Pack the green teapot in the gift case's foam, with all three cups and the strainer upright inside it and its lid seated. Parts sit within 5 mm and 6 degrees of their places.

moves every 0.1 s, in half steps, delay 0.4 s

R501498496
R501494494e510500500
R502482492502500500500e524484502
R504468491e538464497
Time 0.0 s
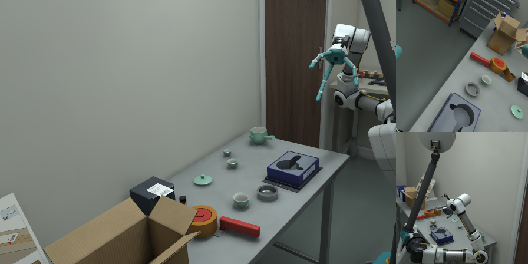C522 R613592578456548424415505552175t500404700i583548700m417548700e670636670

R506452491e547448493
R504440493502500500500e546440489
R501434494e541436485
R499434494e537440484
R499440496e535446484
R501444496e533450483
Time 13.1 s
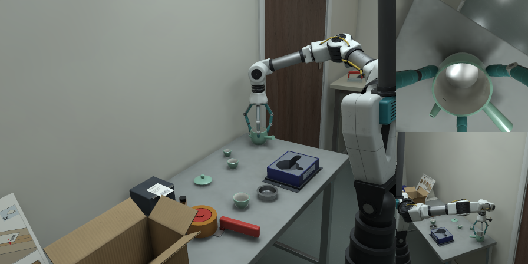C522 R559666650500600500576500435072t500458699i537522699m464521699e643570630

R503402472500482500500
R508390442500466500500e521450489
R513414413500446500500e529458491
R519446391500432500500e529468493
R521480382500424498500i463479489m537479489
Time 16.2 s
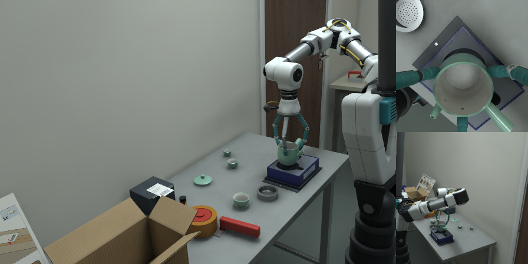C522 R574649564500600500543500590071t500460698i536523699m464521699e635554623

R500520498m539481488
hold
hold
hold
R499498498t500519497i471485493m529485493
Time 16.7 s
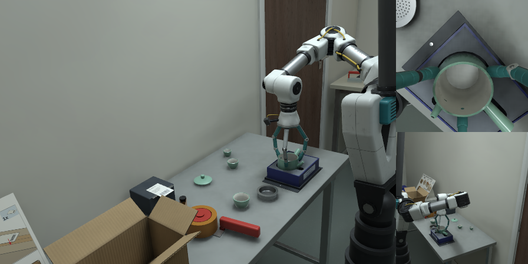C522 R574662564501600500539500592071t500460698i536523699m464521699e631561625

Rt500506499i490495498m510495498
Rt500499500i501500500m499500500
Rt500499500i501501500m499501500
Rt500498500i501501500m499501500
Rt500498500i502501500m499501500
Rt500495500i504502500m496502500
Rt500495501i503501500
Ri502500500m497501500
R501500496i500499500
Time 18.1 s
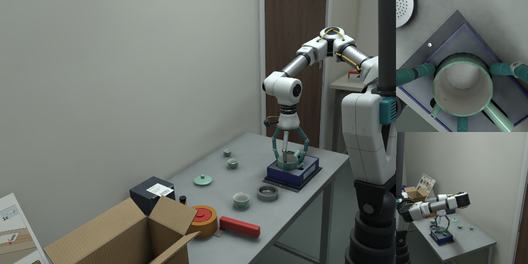C522 R574663564501600500540500592084t500451699i542525699m458525699e631562625

R459480548532474553500t500512500i490494500m510494500e559474502
R452490554535470558500t500505500i495497500m504498500e559486504
R443496562540468555500t500507499i490494498m510494498
R433500570545466550500t500502500i498499500m502499500
R420504581548462539500t500502500i498499500m502499500
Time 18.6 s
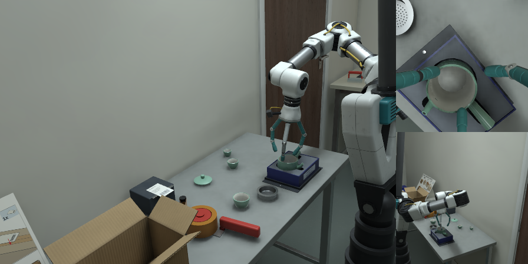C522 R569655568485599507533498594066t500461699i534520700m466520700e637557625

R408508591548460524500t500512498i487492497m513492497e497514503
R399510599546462507500t500502500i499499500m501499500e485504501
R397514602541462494500t500508498i490494498m510494498e469488490
R399520601529464476500t500494501i507504502m493504502e458482486
R402524597514468460500t500496501
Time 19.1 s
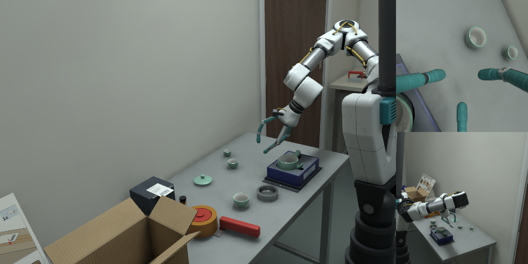C522 R553654585446580526512477597051t500468699i527516699m473516699e644556626

R411526585498474448500
R420528573483478442500
R429530561474482438500
R440530553468484439500
R449528539467486442500
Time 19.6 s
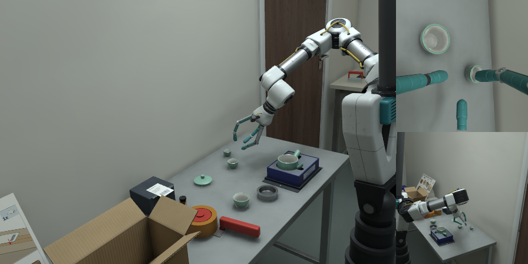C522 R532659608450582529481457588045t500470699i525514699m475514699e636554623

R458524529470490454500
R473514516480492470500
hold
hold
hold
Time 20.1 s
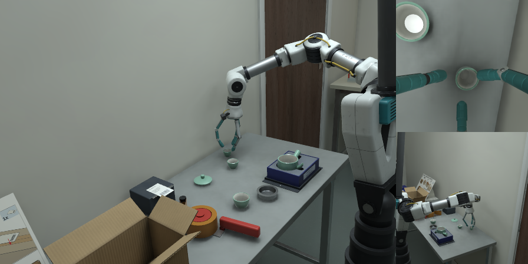C522 R521667619491599506457490590047t500470699i526515699m474515699e615566620

hold
hold
hold
hold
hold
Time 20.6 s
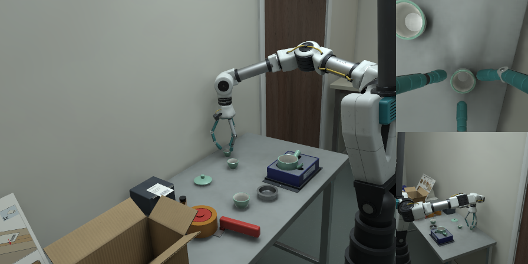C522 R519668620500600500455500589047t500470699i526515699m474515699e606573617

hold
R500514500
R500530500t500503500i498499500m502499500
R500530500t500505500i496498500m504498500
hold
Rt500505500i496498500m504498500
Rt500505500i496498500m504498500
Rt500505500m504498500
Rt500499500i501500500m500500501
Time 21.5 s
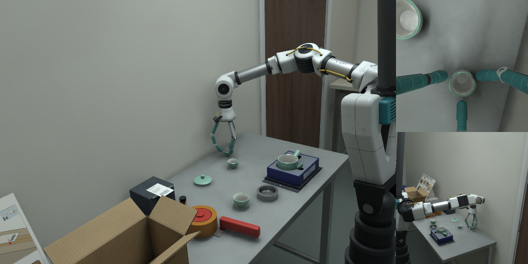C522 R519672621500600500455500589043t500472699i524514699m476514699e605575617

Rt500504499i495497499m505497499
Rt500508497i489493496m510494496
Rt500512496i485491495m514492495
hold
Rm512492496
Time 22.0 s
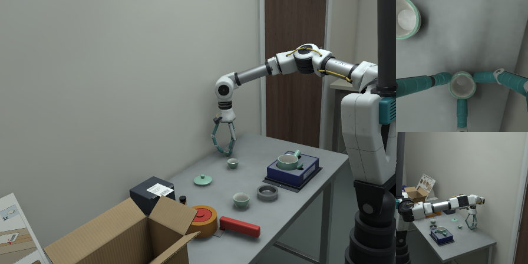C522 R519673621500600500455500589035t500477700i521513700m479512700e605576617

hold
Rt500510498
hold
hold
R501472494500502498500t500508498i489493497m510493497
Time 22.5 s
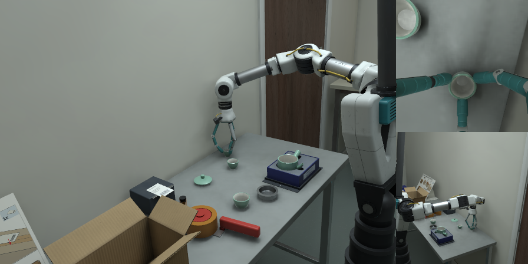C522 R519673621500600500455500589032t500478699i520512699m481512699e605576617

R501444486500506498500t500507498i492494497m508494497
R507424454500518500500
R516426419500532500500
R522450386500544500500e511444490
R525476374500548500500e501448486
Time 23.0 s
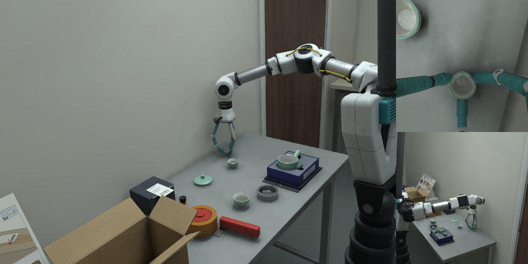C522 R519673621500600500455500589032t500478699i520512699m481512699e605575617

R522500386499538498500
R517510414498522500500
R510508449
hold
hold
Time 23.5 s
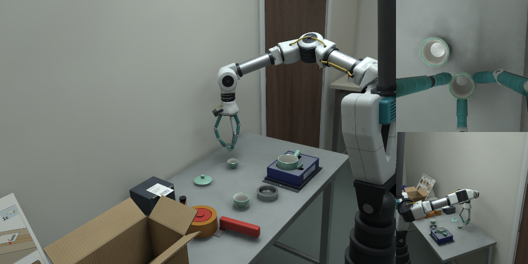C522 R521660607500600501473499596033t500478699i520512699m480511699e608563615

hold
hold
R493516494
R488532491
R488542491
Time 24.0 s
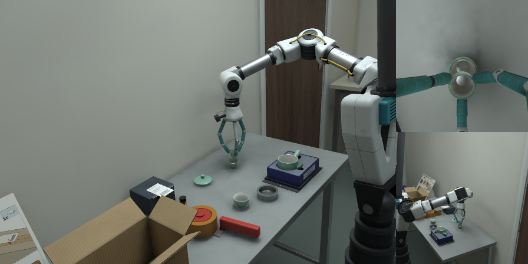C522 R524661593500600500486500599033t500478699i520512699m480511699e607561614

R491536494
R499522498
R500510498
hold
hold
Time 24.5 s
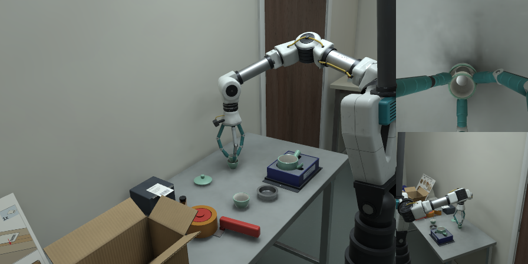C522 R523667592500600500486500599033t500478699i520512699m480511699e604564613

hold
Rt500504499i496497499m504497499
Rt500501500i500500501m500500501
Rt500499500i501500500m499500500
Rt500498500i501501500m499501500
Rt500497500i502501499m498501499
Rt500497500m498501500
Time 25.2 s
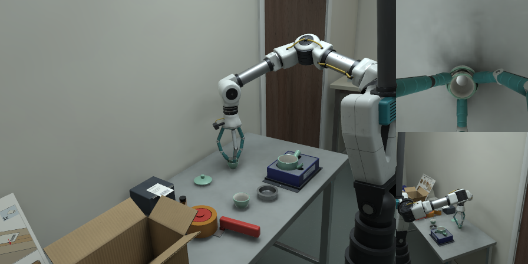C522 R522669592500600500486500599033t500478699i520512699m480511699e604566613

Rt500492500i507504500m493504500
Rt500491500i507504500m492504500
Rm493504500
Ri503501500
hold
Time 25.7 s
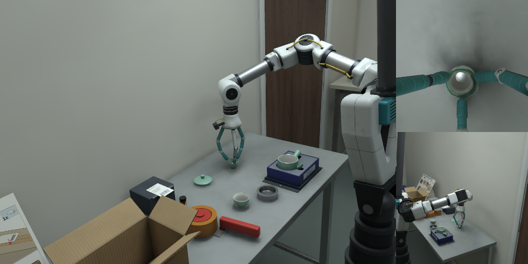C522 R522669592500600500486500599039t500474699i523513699m478513699e604566613

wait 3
R500508498
R500518498t500502500i498499500m502499500
R500518498t500505500i496498500m504498500
hold
Rt500505500i497498500m504498500
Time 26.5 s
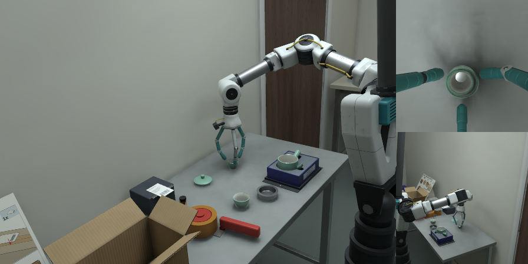C522 R522669592500600500486500599057t500465699i530517699m470518699e604566613

Rt500505500i497498500m504498500
Ri497498500m504498500
Rt500499500i501501500m504498500
Rt500503499i496498499m504497499
Rt500508498i490494498m509494498
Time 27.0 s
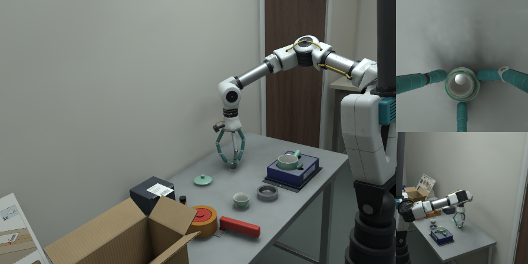C522 R522672592500600500486500599049t500470699i527515699m473516699e603567614

Rt500513497i485491496m512492496
hold
Rt500511497m513492496
hold
Ri488491496
hold
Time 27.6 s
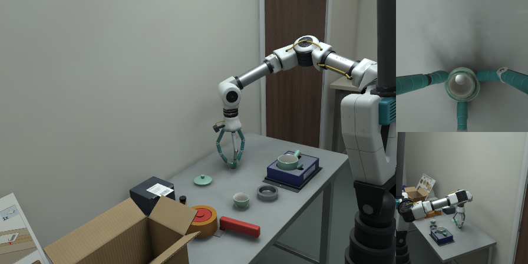C522 R522672592500600500486500599043t500472699i525515699m476514699e603567614

hold
R499470494
R502440484
R502418451
R505420413e489446470
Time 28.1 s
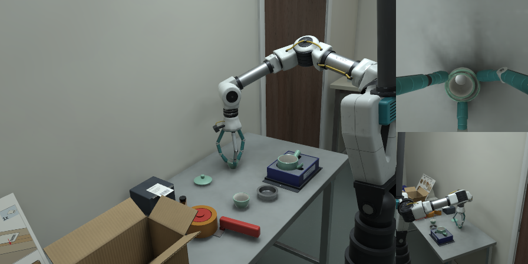C522 R522672592500600500486500599043t500473699i525515699m477514699e603567614

R504444375500500498500e471450458
R505470355e461458451
R505490345
R506498343
R506500343
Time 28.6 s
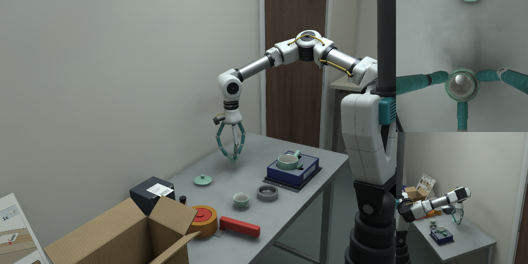C522 R523663588500600500486500599043t500473699i525514699m477514699e604560612

R508500343
R507500347e444488426
R507502355e446490425
R505508378e455494433
R505510404
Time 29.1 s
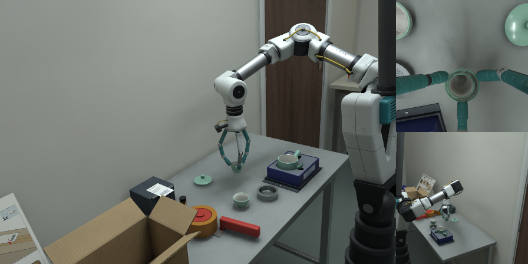C522 R524657554500600500486500599043t500473699i525514699m477514699e593553599

R504508443
hold
hold
hold
hold
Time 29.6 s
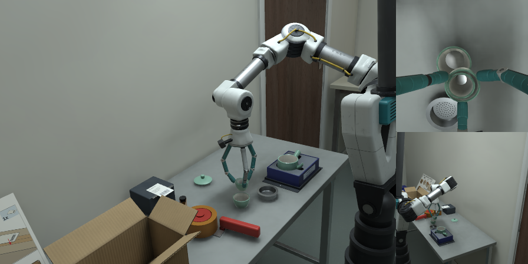C522 R525659525500600501486500599043t500473699i525514699m477514699e582551583

hold
R495518495
R487536493t500510498i488490496m512491496
R488548491
R493542494
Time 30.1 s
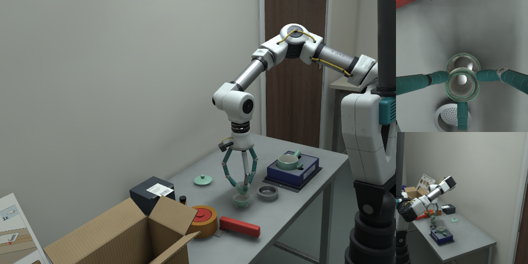C522 R525659522500600500486500599043t500473699i525514699m477514699e581551582

R499526496
hold
hold
hold
hold
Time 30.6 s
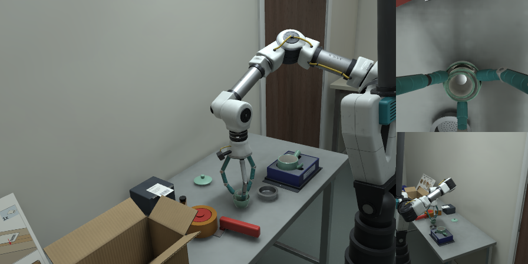C522 R523667521501600500486500599043t500472699i525514699m477514699e578556580

Rt500505499i494496499m506496499
Rt500501500i500500501m500500501
Rt500499500i501500500m499500500
Rt500498500i501500500m499501500
Rt500498500i502501499m498501499
Rt500498500
Rm498501500
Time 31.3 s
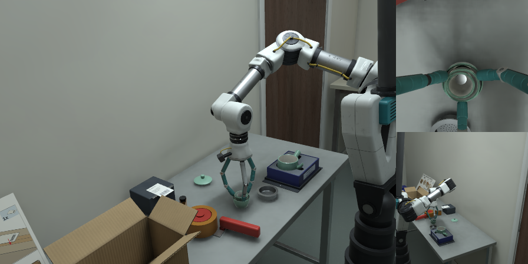C522 R523668521500600500486500599044t500472699i526514699m476514700e577556580

Ri500501500m498501500
R501494506t500499500
R498488516
R497486528t500505500i497498500m503497500
R495490536t500505500
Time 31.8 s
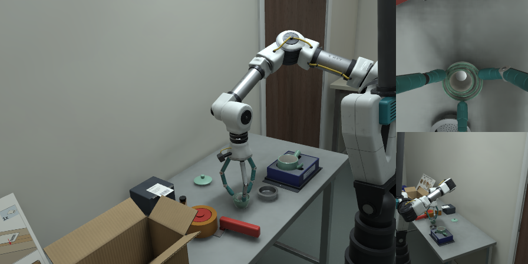C522 R523668521500600500486500599050t500468699i528516699m474516699e577556580

R496496532t500505500i497498500
R499500520t500501500i500501500m500501500
R501500506t500504499i495497499m505497499
Rt500501500i499500500m501500500
Rt500502500i498499500m502499500
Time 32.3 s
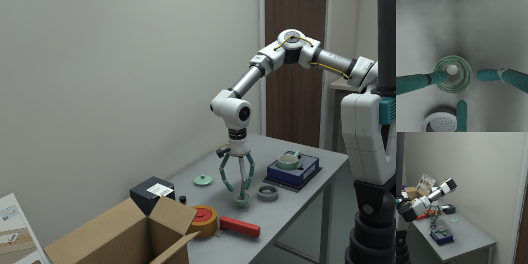C522 R523666526500600500486500599044t500473699i526514699m475514699e579556583

Rt500498501i500500501m499501501
R501508496t500504501i497498501m503498501
R499526494t500505500
R499534494t500506500i496498500m504497500
Rt500506500i496497500m505497500
Rt500505500i496497500m505497500
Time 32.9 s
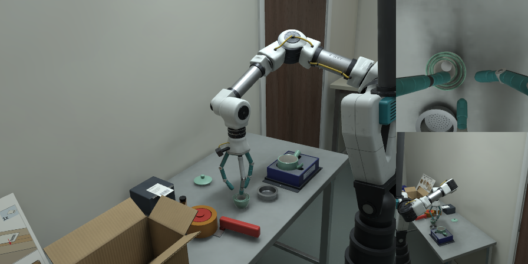C522 R523666528500600500486500599039t500475699i523513699m478513699e580556585

Rt500506500i496498500m505498500
Rt500506500i496498500m505497500
Rt500506500i496498500m505497500
Rt500506500i496498500m505497500
Rt500501500i496498500m505497500
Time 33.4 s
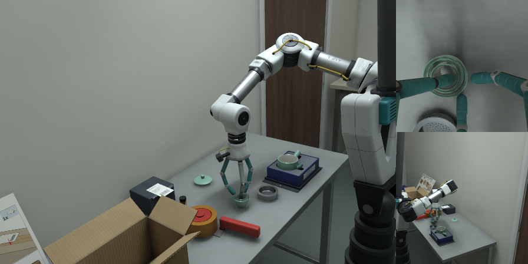C522 R522671527500600500486500599024t500483700i517510699m484509700e579559584

Rt500502499i499499499m502499499
Rt500507497i494496497m507495496
Rt500513495i488492495m513491494
Rt500518493i481488492m520487491
Rt500518493i483488493
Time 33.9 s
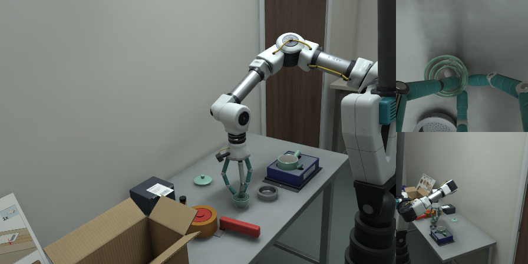C522 R522671527500600500486500599012t500490700i512508700m489507700e579559584

Ri487488493m517486491
R500496498t500517494i490487494m515485492
R500474498m514485492
R500446498i490487494m514484492e514470501
R500408498i490487494m513484492e524450502
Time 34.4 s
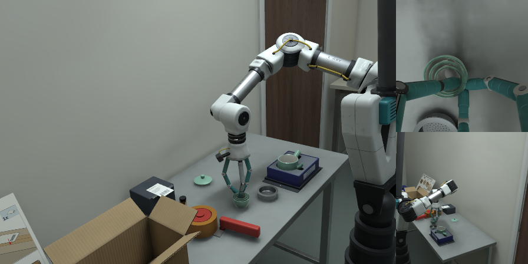C522 R522671527500600500486500599005t500491699i506507698m494506699e579559584

R506380501t500518493e534438504
R523370516503494503500i491488495m512484493
R547378534507486504500m511484493
R577414556511476507500
R599450574515468508500m511484493e596448563
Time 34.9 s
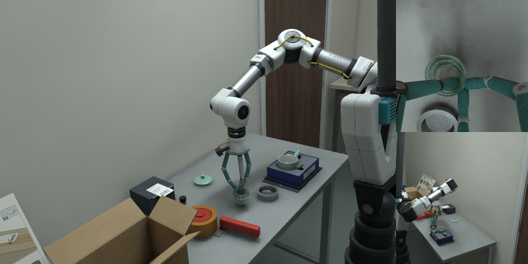C522 R522664527500600500486500599005t500490700i507505697m495505698e581555584

R613480585517464506500i492488495m510483493e603456567
R616492590517464506500t500519492e606466563
R616498588519464505500
R614500588519464505500i493489496m510483493
R611502585521468505500m509483493e613484551
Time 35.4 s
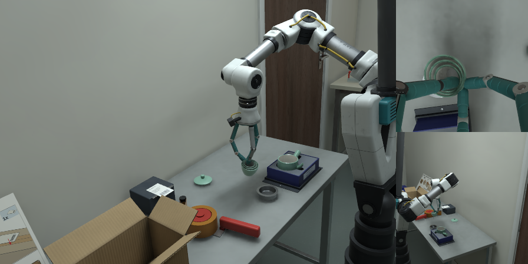C522 R533642537495600505475494597005t500490700i507505698m494505698e596540592

R606504580523472506500e608482537
R589508563525482508500t500520492i494489496
R569510546524490510500
R539508524517496506500i495489496
R518504509m509483494
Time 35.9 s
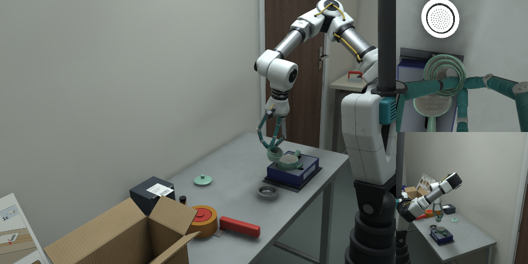C522 R558641557487598517451479584005t500489700i507504697m494504698e621533606

hold
R500498498i495488497m508484494
hold
Rt500521492
Ri495488496
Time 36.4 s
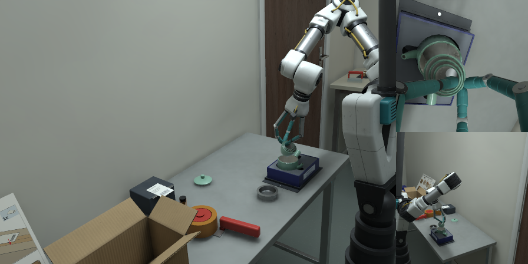C522 R571643568479594528445465576005t500489700i507504697m494504698e633530607

hold
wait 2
R499518498
R499540498
R500560498
R501566496e454526503
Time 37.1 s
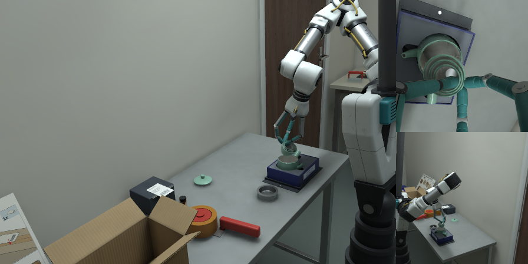C522 R571643568479593529445464576005t500489700i507504698m494504698e632530607

R501564496
R499558496
R499544496t500521491
R501532496
R501516496
